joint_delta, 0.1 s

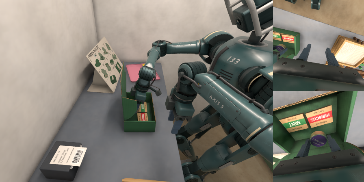R joints 84 13 -91 88 -110 85 -103, 501 6 90, 25 -1 -97, 0 100 -1, 56. L joints 104 63 -89 128 99 -95 65, 364 232 211, 9 0 -100, 1 100 0, 50. Torso joints 342. Base. Camera 505 595 615, -2 -81 -58, -100 1 2

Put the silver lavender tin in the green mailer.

R465489474457469455485498 B500500500
